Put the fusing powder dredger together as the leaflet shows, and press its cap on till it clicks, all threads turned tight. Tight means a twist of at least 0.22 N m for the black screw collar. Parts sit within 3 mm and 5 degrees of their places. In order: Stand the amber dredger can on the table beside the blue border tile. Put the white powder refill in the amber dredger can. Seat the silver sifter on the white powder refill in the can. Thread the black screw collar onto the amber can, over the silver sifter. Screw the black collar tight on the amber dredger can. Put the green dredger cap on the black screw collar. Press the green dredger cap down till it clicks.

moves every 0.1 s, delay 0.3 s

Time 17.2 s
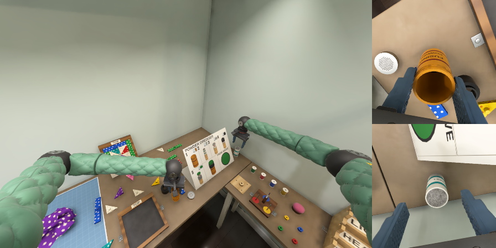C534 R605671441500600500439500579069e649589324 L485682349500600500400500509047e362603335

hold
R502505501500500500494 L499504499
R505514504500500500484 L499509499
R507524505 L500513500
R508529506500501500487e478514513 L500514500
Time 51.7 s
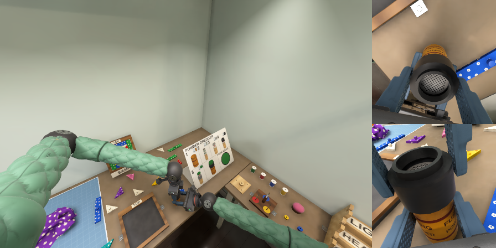C533 R483696350409534525526500596047e638656271 L486684349500600500524500597056e368584347

L500499500501558500500e515476513
L500499499501557500500
L500499500500558500500
L501499500500557500500e516476512
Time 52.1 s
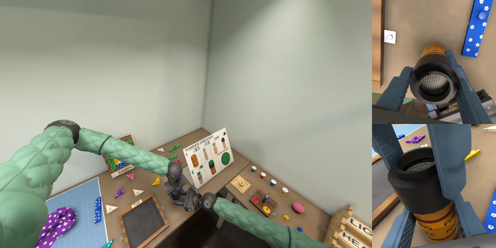C533 R483696350409534525526500596047e638656271 L486684349500600500583500556056e372575352

L501499500500558499500
L501499499501557499500e519475511
L501499499501558499500
L501499499500555500512
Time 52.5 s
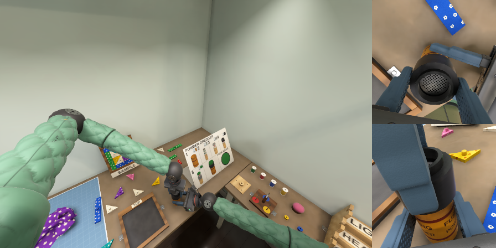C533 R483696350409534525527500596047e638656270 L485684349500600499594500466056e378564357

L501499499500534500500
hold
L499499499
L499499499500500500500
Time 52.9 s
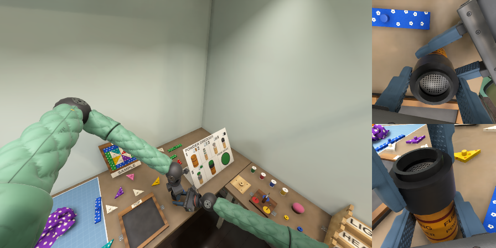C533 R483696350409534525526500596047e638656270 L485684349500600500549500413057e386554361

hold
hold
L501498499500477500500
L501498499500454500500
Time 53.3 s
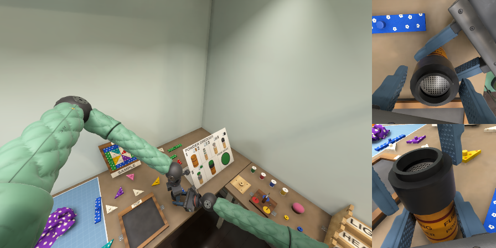C533 R483696349409534525526500597047e638656270 L485685349500600500538500408068e387552362

L499499499500443500500e482526491
L499500499501442500500
L500500498501443500500
L500499498500443500500
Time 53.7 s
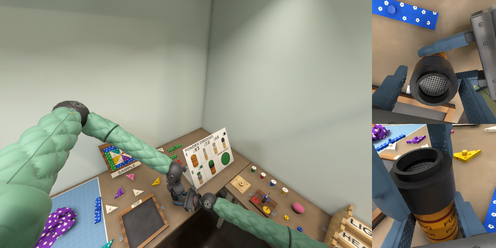C533 R483696349409534525526500597047e638656270 L485684349500600499573500431068e383557360

L500499499500444500500e487524490
L500499500500444500500
L500499499500443500500
L500500498500443500500e491524490
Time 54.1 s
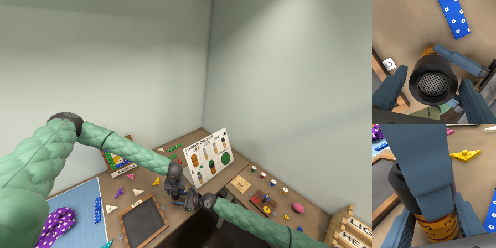C533 R483696350409534525526500597047e639656270 L486684349500600500600500507068e376568356

L500499498500443500500
L501499499500443500500
L500499499500442500500e493523489
L500499499500442500500
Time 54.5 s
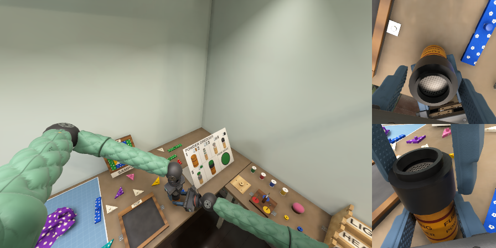C533 R483696350409534525526500597047e639656270 L486684349500600500563500578068e371578351

L501499499500443500500
L501499499500443501500e496522490
L500499499500444501500
L500499499501443500500e496521489
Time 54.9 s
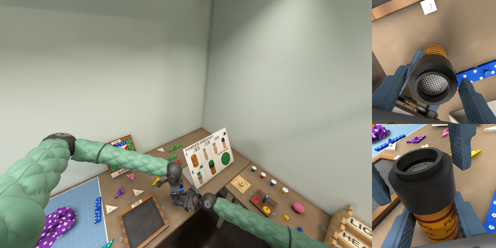C533 R483696350409534525526500597047e639656270 L486684349501600500484500599068e367587346

L500500498501444500500
L501499499500444500500e498521489
L501499499500443500500
L501499499500443500500e498521488
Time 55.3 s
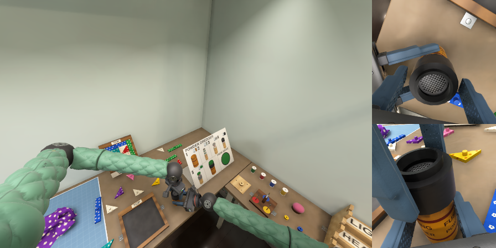C533 R483696350409534525526500597047e638656270 L485684349500600500422500563068e365596341

L500499498500444500500
L500498499500447500481e499519489
L500499499501466500500
L500499500501487500500
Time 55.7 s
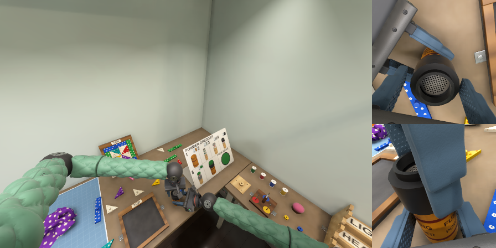C533 R483696350409534525526500597047e639656271 L486684349500600500403500476068e363605335

hold
L501499499
hold
L501499499500504500493
